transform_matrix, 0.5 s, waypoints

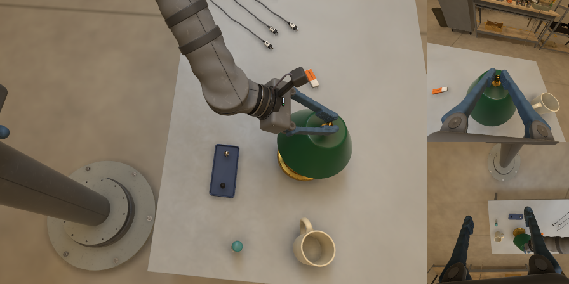R 327 -94 521, 0 0 -100, -19 98 0, 124. L 804 168 244, 90 4 -44, 4 -100 0, 12. Camera 601 -130 874, -6 33 -94, 99 13 -1
right matrix: -0.982 -0.187 -0.001 0.327 -0.187 0.982 0.002 -0.094 0.000 0.002 -1.000 0.521; gripper: 0.124
left matrix: 0.441 0.044 0.897 0.804 0.018 -0.999 0.040 0.168 0.897 -0.002 -0.441 0.244; gripper: 0.012

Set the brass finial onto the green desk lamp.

right matrix: -0.982 -0.187 0.000 0.327 -0.187 0.982 0.002 -0.094 0.000 0.002 -1.000 0.521
left matrix: 0.556 0.042 0.830 0.805 0.030 -0.999 0.031 0.169 0.831 0.008 -0.556 0.244; gripper: 0.027
